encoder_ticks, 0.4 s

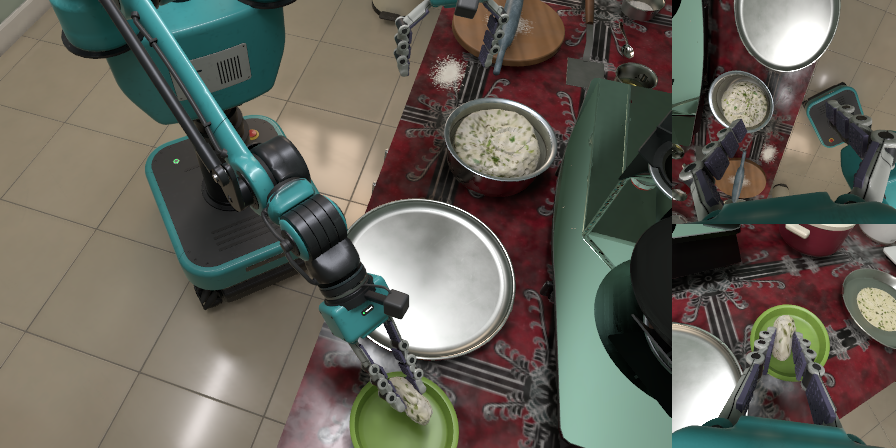R joints -11 69 115 2 43 -3, 928 6 76, 71 16 -68, 23 -97 0, 24. L joints 8 20 103 2 86 -24, 587 249 272, 7 -2 -100, -28 -96 0, 111. Torso joints 121. Camera 1085 -174 812, -49 24 -83, 44 90 0
1920,2837,3359,2070,2534,2016,24,2140,2275,3214,2069,3026,1770,111,121

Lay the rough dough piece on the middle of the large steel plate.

1946,2771,3368,2320,2593,1664,24,2150,2356,3233,2125,2990,1539,96,121
